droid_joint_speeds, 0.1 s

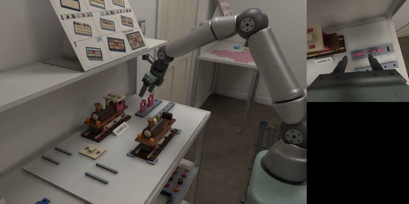R joints 14 30 5 92 -1 32 -4, 674 -113 134, 43 -5 -90, -11 -99 0, 64. Torso joints 454. Base. Camera 165 837 591, 40 -81 -43, -89 -46 4

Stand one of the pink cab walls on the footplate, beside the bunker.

[0.29, 0.04, 0.27, 0.02, 0.15, -0.14, -0.46, 0.41, 0.000, 0.000, 0.000, 0.00]
